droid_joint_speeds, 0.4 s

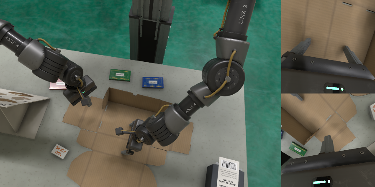R joints 68 28 -113 101 -48 -26 100, 421 -152 109, 8 17 -98, 82 -57 -3, 0. L joints 50 7 -88 48 -47 -6 28, 505 32 18, -1 -38 -92, -100 3 0, 109. Torso joints 937. Base. Camera 721 104 943, -42 -7 -90, -22 98 3

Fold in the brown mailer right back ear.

[-0.14, -0.26, 0.19, -0.90, -0.30, 0.17, 0.83, 1.00, 0.00, 0.00, 0.00, 0.01, 0.00, 0.00, 0.00, 0.00, 0.000, 0.000, 0.000, 0.000]
